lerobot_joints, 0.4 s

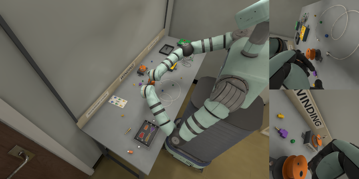R joints 76 2 -80 60 84 -135 143, 496 7 84, -11 -39 -91, 89 -45 9, 0, tips 21 41 70, 14 46 106, 5 37 64. L joints 18 33 -11 112 89 -92 -41, 448 182 105, 42 -1 -91, 1 100 0, 13, tips 14 -21 91, 15 -57 92, 5 -37 63. Torso joints 297. Base. Camera 163 737 906, 36 -52 -77, -85 -53 -3
{"right_j1.pos": 75.8, "right_j2.pos": 1.5, "right_j3.pos": -80.0, "right_j4.pos": 60.1, "right_j5.pos": 84.5, "right_j6.pos": -135.2, "right_j7.pos": 143.4, "right_grip.pos": 0, "right_thumb_x.pos": 21.1, "right_thumb_y.pos": 41.3, "right_thumb_z.pos": 70.4, "right_index_x.pos": 13.9, "right_index_y.pos": 45.6, "right_index_z.pos": 106.1, "right_middle_x.pos": 4.8, "right_middle_y.pos": 36.7, "right_middle_z.pos": 63.9, "left_j1.pos": 18.3, "left_j2.pos": 32.8, "left_j3.pos": -11.5, "left_j4.pos": 112.0, "left_j5.pos": 88.6, "left_j6.pos": -92.0, "left_j7.pos": -40.6, "left_grip.pos": 16, "left_thumb_x.pos": 14.2, "left_thumb_y.pos": -21.3, "left_thumb_z.pos": 90.8, "left_index_x.pos": 14.7, "left_index_y.pos": -56.9, "left_index_z.pos": 91.7, "left_middle_x.pos": 5.2, "left_middle_y.pos": -36.8, "left_middle_z.pos": 62.8, "t1.pos": 297.0, "forward.pos": 0.0, "left.pos": 0.0, "turn_left.pos": 0.0}

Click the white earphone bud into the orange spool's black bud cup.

{"right_j1.pos": 75.1, "right_j2.pos": 6.3, "right_j3.pos": -80.1, "right_j4.pos": 68.3, "right_j5.pos": 82.2, "right_j6.pos": -132.7, "right_j7.pos": 140.3, "right_grip.pos": 0, "right_thumb_x.pos": 18.2, "right_thumb_y.pos": 37.7, "right_thumb_z.pos": 67.7, "right_index_x.pos": 14.3, "right_index_y.pos": 42.0, "right_index_z.pos": 105.3, "right_middle_x.pos": 4.8, "right_middle_y.pos": 36.2, "right_middle_z.pos": 62.8, "left_j1.pos": 18.3, "left_j2.pos": 32.8, "left_j3.pos": -11.5, "left_j4.pos": 112.0, "left_j5.pos": 88.5, "left_j6.pos": -92.0, "left_j7.pos": -40.5, "left_grip.pos": 16, "left_thumb_x.pos": 14.3, "left_thumb_y.pos": -21.1, "left_thumb_z.pos": 90.9, "left_index_x.pos": 14.7, "left_index_y.pos": -56.9, "left_index_z.pos": 91.7, "left_middle_x.pos": 5.1, "left_middle_y.pos": -37.5, "left_middle_z.pos": 63.6, "t1.pos": 297.0, "forward.pos": -0.1, "left.pos": 0.0, "turn_left.pos": 0.0}
